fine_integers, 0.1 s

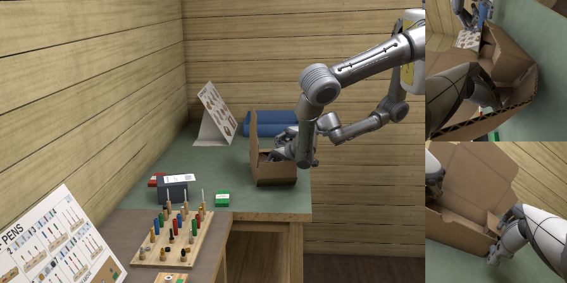R 567 -192 68, 49 9 -87, 87 2 50, 28, tips 15 20 122, 17 81 124, 7 47 80, -11 44 72. L 625 46 40, 63 15 -76, -29 95 -5, 0, tips 19 -45 122, 19 -59 123, 7 -48 68, -11 -47 60. Base. Camera 500 1900 720, 17 -95 -27, -99 -16 -5
56706,-19205,6796,19145,20029,5971,2753,1469,2030,12241,1654,8070,12394,686,4736,8029,-1088,4369,7173,62546,4614,3971,-3848,24083,721,0,1882,-4512,12154,1937,-5858,12334,709,-4846,6774,-1071,-4714,6012,0,0,0

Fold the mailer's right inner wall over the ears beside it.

57607,-18758,6599,19160,20053,5963,2784,1442,2042,12245,1639,8097,12353,687,4744,8029,-1088,4368,7182,62652,4673,3646,-3857,24112,747,40,1785,-6414,11331,2431,-3628,10815,706,-4801,6823,-1068,-4640,6044,-3,6,2
